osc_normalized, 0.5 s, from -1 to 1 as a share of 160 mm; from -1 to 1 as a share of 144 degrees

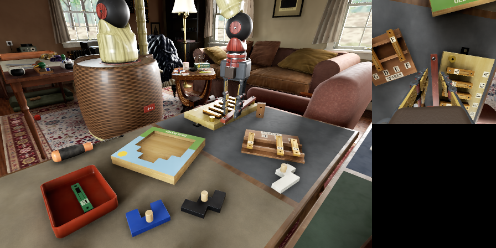R 539 107 68, 0 1 -100, -100 -3 0, 33. Camera 850 -544 348, -57 70 -43, 78 63 -1

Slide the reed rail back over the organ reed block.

[-0.007, 0.000, -0.010, 0.000, -0.002, -0.002, 0.78]
